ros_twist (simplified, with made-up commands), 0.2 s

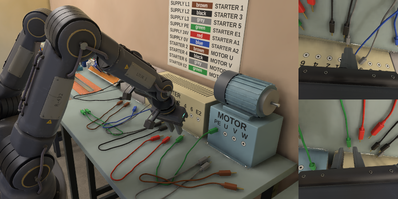R 545 -199 64, 48 17 -86, -34 94 0, 21. L 574 -36 88, 50 7 -87, -14 99 0, 0. Base. Camera 6 -831 526, 52 76 -39, 83 -56 0

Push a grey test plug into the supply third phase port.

right_twist: {linear: {x: 0.000, y: 0.000, z: 0.000}, angular: {x: 0.00, y: 0.00, z: 0.00}}
right_gripper: {position: 0.021}
left_twist: {linear: {x: 0.056, y: 0.003, z: -0.044}, angular: {x: 0.00, y: 0.00, z: 0.00}}
left_gripper: {position: 0.000}
cmd_vel: {linear: {x: 0.000, y: 0.000}, angular: {z: 0.00}}
